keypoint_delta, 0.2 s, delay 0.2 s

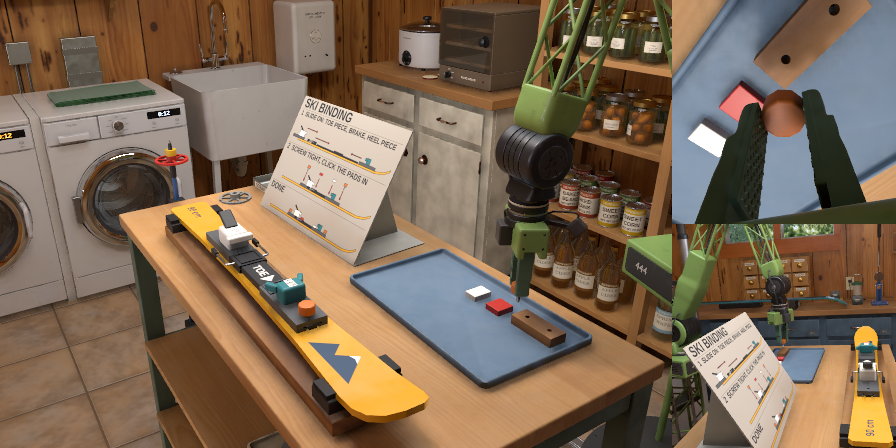R 299 557 965, 0 100 0, -3 0 -100, 26. Base. Camera 1487, -1 40 92, 100 2 0

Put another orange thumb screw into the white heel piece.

R412476536493499473511499528 B500500500
